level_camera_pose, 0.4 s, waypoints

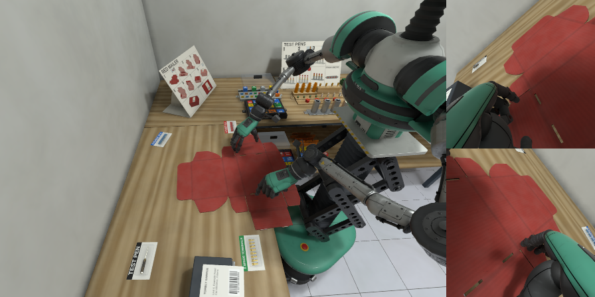R 106 669 718, 7 100 2, -86 7 -50, 96, tips 15 -13 123, 21 105 124, 4 106 125, -13 106 121, -28 103 103. L 173 663 450, -4 100 0, 99 4 10, 40, tips 16 -15 109, 15 -98 126, 6 -43 75, -10 -40 66, -22 -39 60. Base. Camera 713, -1 69 72, 100 1 0
R526667430507600502414507450096t500500500i500500500m500500500r500500500l500500500 L543666362496600500599504510040t500500500i500500500m500500500r500500500l500500500 B500500500

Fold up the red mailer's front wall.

R526667420504600501432504427096m500499500l500501499 L551668375482598498598518510034t499498498i500510496l500500501
